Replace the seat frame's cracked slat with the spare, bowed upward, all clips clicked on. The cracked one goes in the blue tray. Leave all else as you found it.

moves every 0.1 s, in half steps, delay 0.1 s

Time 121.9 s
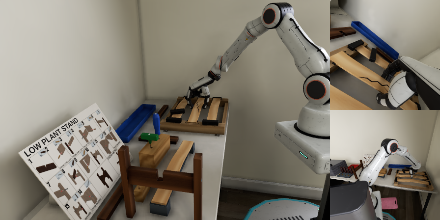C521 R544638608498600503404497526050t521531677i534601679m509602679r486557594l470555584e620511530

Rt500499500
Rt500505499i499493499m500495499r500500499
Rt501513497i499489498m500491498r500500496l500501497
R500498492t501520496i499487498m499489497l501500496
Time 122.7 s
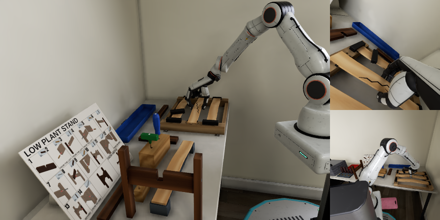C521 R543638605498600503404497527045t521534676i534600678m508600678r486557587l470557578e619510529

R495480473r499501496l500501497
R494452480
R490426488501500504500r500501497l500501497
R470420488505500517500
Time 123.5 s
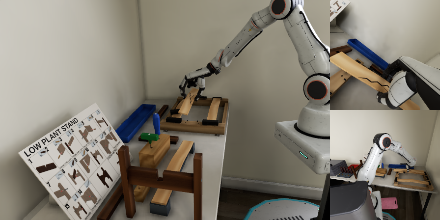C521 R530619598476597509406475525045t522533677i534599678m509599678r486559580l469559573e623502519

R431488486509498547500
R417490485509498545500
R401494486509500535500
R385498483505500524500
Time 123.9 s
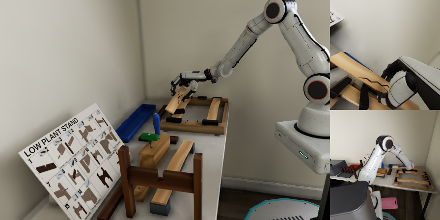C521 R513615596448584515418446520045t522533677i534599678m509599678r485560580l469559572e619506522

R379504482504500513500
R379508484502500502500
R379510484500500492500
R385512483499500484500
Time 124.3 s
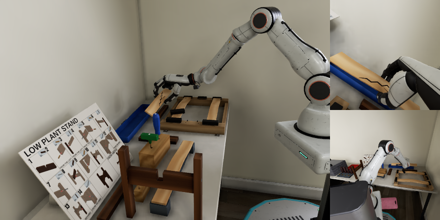C521 R486617593444581515421442519045t522533677i534599678m509599678r485560580l469559572e606515524

R407512487500502480500
R426508491498504477500
R446506495500504480500
R456504497501502484500
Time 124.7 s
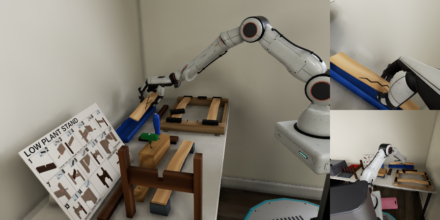C521 R468621591458590514413456521045t522533677i534599678m509599678r485560580l469559572e595523523

R464504499501502486500
R467504502500502488500
R467504500500502490500
R467506500500502490500
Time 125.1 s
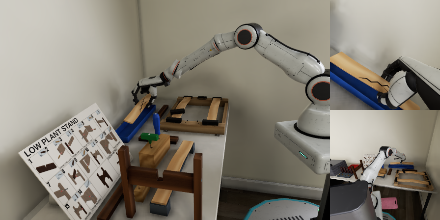C521 R461623590469594513408467522045t522533677i534599678m509599678r485560580l469559572e589530522

R466508497500502490500
R460514498500502490500
R453522499500502490500
R459522500500502492500
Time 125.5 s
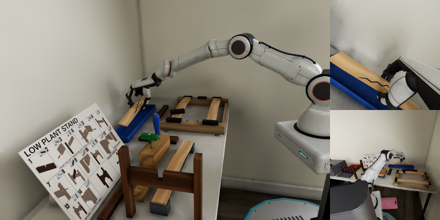C521 R453627590478597513406475524045t522533677i534599678m509599678r485560580l469559572e583540523

R472518498
R485508501
hold
hold
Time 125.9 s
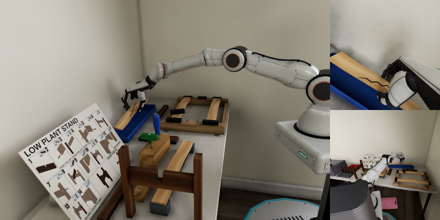C521 R448631591481597512406478525045t522533677i534599678m509599678r485560580l469559572e578553524

hold
hold
hold
hold
R503496496
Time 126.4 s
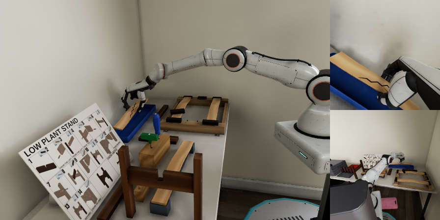C521 R448631591480597513406478525045t522533677i534599678m509599678r485560580l469559572e578553524

hold
hold
R504496499
R505506503
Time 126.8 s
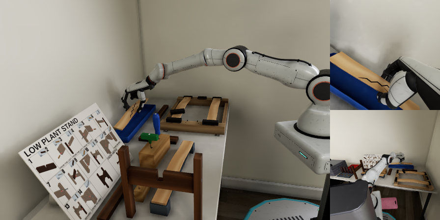C521 R448631590480597513406478525045t522533677i534599678m509599678r485560580l469559572e578553523

R509520506500498500500
R509536504
R506542501
R502536498500500500500
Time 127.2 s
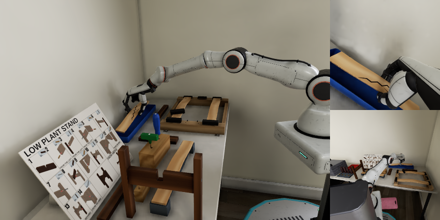C521 R449637591481597512405478524045t522533677i534599678m509599678r485560580l469559572e578555525

R502528500
R500518500
R502510498
R503504496
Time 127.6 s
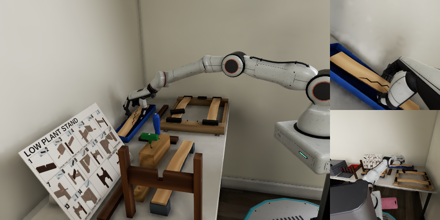C521 R449644592481597512405478524045t522533677i534599678m509599678r485560580l469559572e577559525

Rt501519496i498488497m500492498r500501499
hold
hold
R502496500t501510498i499494499m500496499
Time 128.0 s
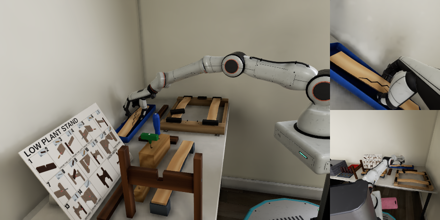C521 R449644592481597512405478524045t521533677i534599678m509599678r486561579l469559572e577560525

Rt501500500i501500500m499500500r500499500
Rt500499500i500501500m500501500
Rt500499500i500502500m500502500
Rt500499500i500503500m500502500
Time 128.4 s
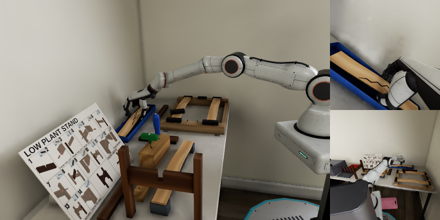C521 R449644592481597512405478524048t521531677i534600678m509600678r486560580l469559572e577560525

R502496498t500496500i500506500m500505500r500499502l500499502
R502486498t500497500m500504500r500496504l501496504
R503470496i500505500r500498508l501498507
R505444495i500502500l501499504
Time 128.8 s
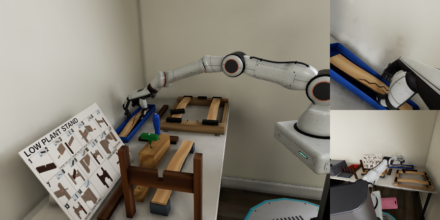C521 R449642592481597512405478524056t521528677i534605678m509605678r486557583l469556576e577559525

R510424492502500500500r500500504l501500503
R516406483505504503500i500499500r500500503l501500502
R524404472507506504500r500500503l500500502
R528410461511508506500i500499500r500500503l500500502
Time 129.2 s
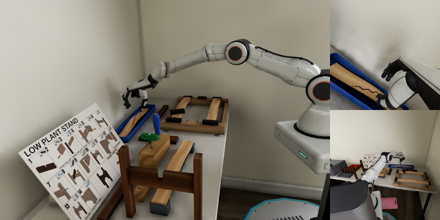C521 R451626590479597515406475525057t521528677i534606678m509605678r486557589l470556580e580546523

R533418449514510509500r500500503l500500502
R532426441516510511500r500500503l501500503
R529446449512506511500
R524466462509504506500
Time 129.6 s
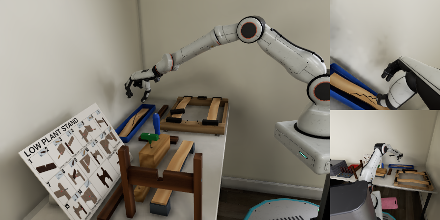C521 R456608580472592527411465529056t521528677i534605678m509605678r486557593l470556584e588522512

R522480470507502506500
R520480469505500507500
R520478469505500507500
R520478469505500507500
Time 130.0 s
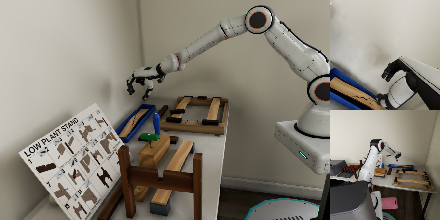C521 R459603573468589532413459528056t521528677i534605678m509605678r486557594l470556584e593513506

R528472453504498511500
R542460423505496517500
R551454400502494519500
R553460390496490518500
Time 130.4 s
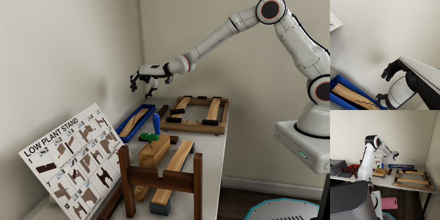C521 R465595560457583535418448525056t521528677i534605678m509605678r486557594l470556584e601505499

R552472392489486516500
R550480392484484511500
R551486390478482506500
R549490388473480501500
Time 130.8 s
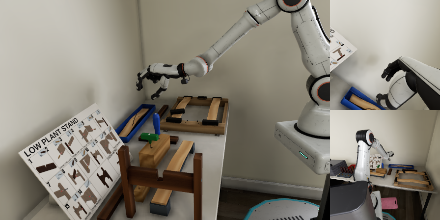C521 R475589536445580524423440521056t521528677i534605678m509605678r486557594l470556584e614495490

R549498388471482494500
R545506389470484488500
R543512390471486482500
R543520390472488476500
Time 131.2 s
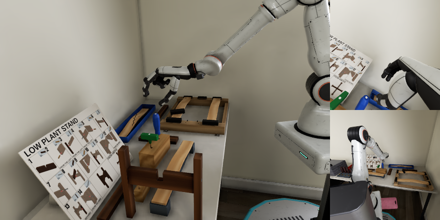C521 R485590510447585501418448523056t521528677i534605678m509605678r486557594l470556584e626490484

R535522405479492473500
R524518433488498477500
R516516450491500482500
R515516454493500484500
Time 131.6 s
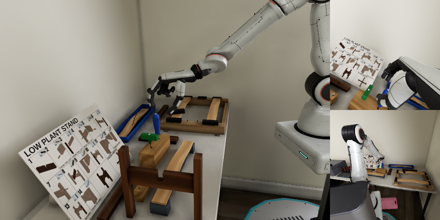C521 R492594492461591488410465525056t521528677i534605678m509605678r486557594l470556584e632488480

R515516454495500485500
R518526440500502480500
R524546419506508471500
R531564406511510467500
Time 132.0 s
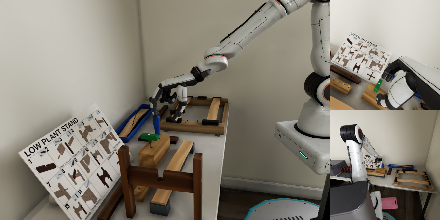C521 R496599480474596487406478528056t521528677i534605678m509605678r486557594l470556584e632488478

R531576406516508473500
R526578424517504479500
R522576441512500482500
R516562462507496487500
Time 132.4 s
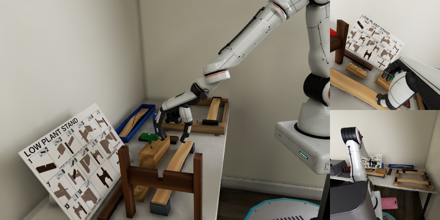C521 R503616462493600498406493532056t521528677i534605678m509605678r486557594l470556584e624490472

R510544480504496491500
R506526491
R503508496
R502500500498498500500
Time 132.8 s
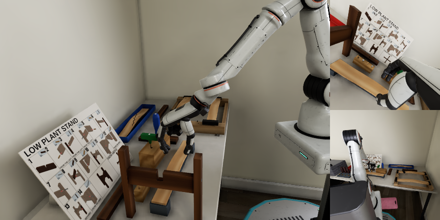C521 R505625458498600501405498530056t521528677i534605678m509605678r486557594l470556584e617493469

hold
hold
hold
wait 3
R502500502
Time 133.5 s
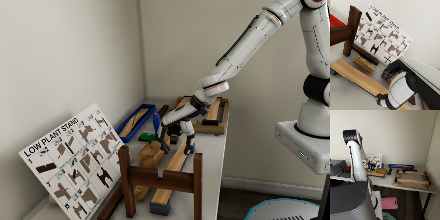C521 R505624458499600500405499530056t521528677i534605678m509605678r486557594l470556584e617493469

hold
hold
hold
R500516500t500496500i500503500m500503500
R498536500500502500500
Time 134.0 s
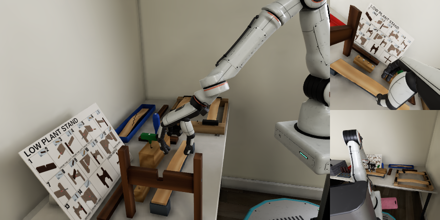C521 R505625458498600500404498530057t521528677i534605678m509606678r486557594l470556584e616493469

R500550500
R500552500t500499500i500501500
R502542500502500502500
R502526500
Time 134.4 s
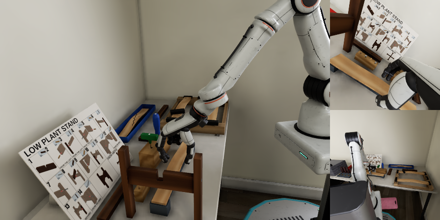C521 R504637458499600501405498530063t521524677i534608678m509608678r486557594l470556584e608497467

R502510500
hold
hold
hold
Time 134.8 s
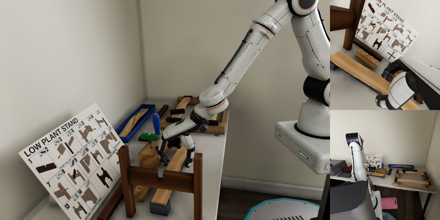C521 R504638458498600501405498530063t521524677i534608678m509608678r486557594l470556584e607498467

R502496498t500506500i500494500m500494500
hold
R502498498t500505500i500494500m500494500
R502500500498500500500t500505500i500494500m500494500
R502498500i500494500m500494500
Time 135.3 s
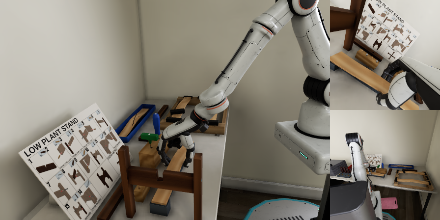C521 R504638458498600501405498530052t521530677i534602678m509602678r486557594l470556584e607498467

Rt500500499i500498500m500499500
Rt501508498i499497499m500497498r500500499l500500499
Rt501516497i499494498m500494497r500500496l500500496
R502488500t501521496i499491498m500491497l501501496
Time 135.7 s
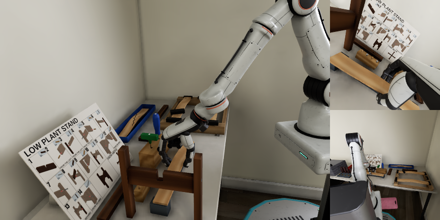C521 R504638457498600500405498530047t521531676i534599678m509599678r486557594l470556584e607498467

R502476500r500500496l501501496
R501454504499500504500i499490498m499490497r500500496l501501497
R502432509497500505500r500500496l501501497
R502406521493500513500t502520496r500501496l500501497
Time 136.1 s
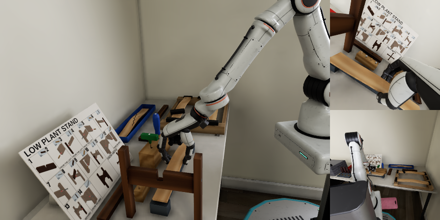C521 R504633458497600500405497530045t521533676i534599678m509599678r486557588l470557579e611496468

R500392533488498518500r500501496l500501497
R496384552483494523500
R489386565483492525500r499501496l500501497
R484396578485490525500
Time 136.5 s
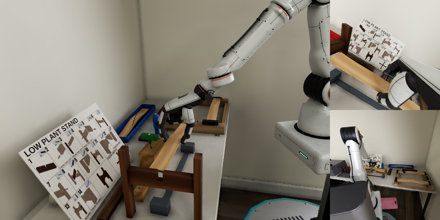C521 R503611464484598492405487529045t521533676i534599678m509598678r486558583l470558575e628489474

R480404590487490526500
R480416600493492525500r500502499
R480422608499494526500
R483434613505498524500
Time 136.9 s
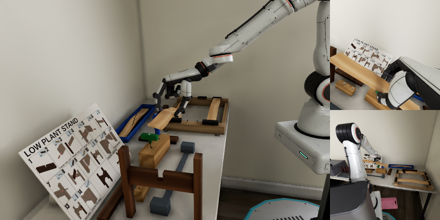C521 R498590482467593482407471523045t521533676i534599678m509598678r486559580l469559573e639487478

R486444618510504522500r499502499
R494454621514508519500
R501460625519512518500
R510470622522514515500
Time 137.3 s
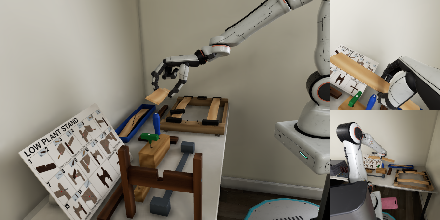C521 R495577509452587489413455521045t521533676i534599678m509598678r485561580l469559573e640487480

R516476624524518511500
R524484625527520508500
R530490622528524502500
R539498620527526495500
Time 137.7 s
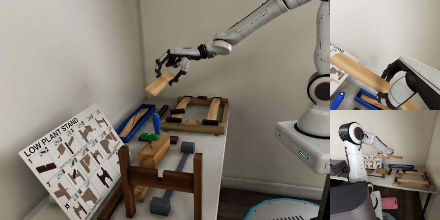C521 R498572536445583509420444522045t521533676i534599678m509598678r485561580l469559573e640487482

R546502617527528489500
R550510606524526484500
R552514596522524480500
R549518579517520477500
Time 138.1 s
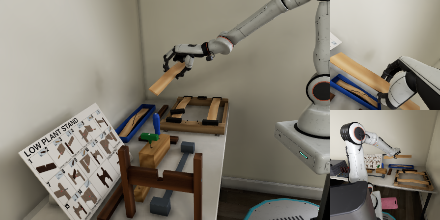C521 R508572563454582534421445526045t521533676i534599678m509598678r485561580l469559573e640487484

R543520562509516477500
R536520552504512478500
R533520548504510480500
R529518537501506484500
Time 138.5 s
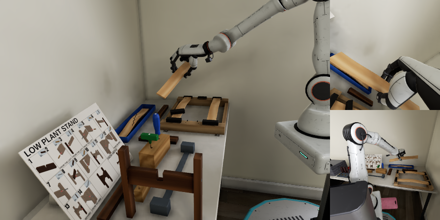C521 R518577579472585544416456532045t521533676i534599678m509598678r485561580l469559573e638488486

R523516525498502487500
R520516522498502487500
R516512520498502491500
R512506511497500495500
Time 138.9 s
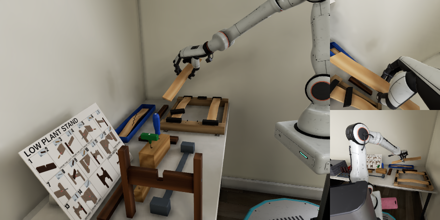C521 R524581586483588545413465535045t521533676i534599678m509598678r485561580l469559573e636488488

hold
hold
R502496500
R502496500500498500500
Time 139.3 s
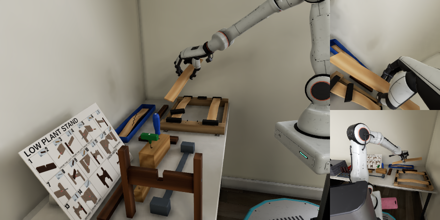C521 R525582587485588544413467536045t521533676i534599678m509598678r485561580l469559573e636488489

hold
hold
hold
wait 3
R503498496
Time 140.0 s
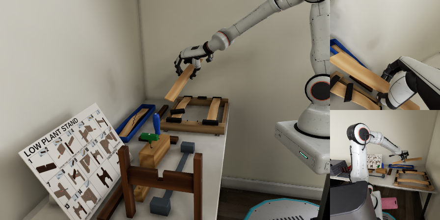C521 R525582587485588545413467536045t521533676i534599678m509598678r485561580l469559573e636488489

hold
R500498498t500520496m500491498
hold
hold
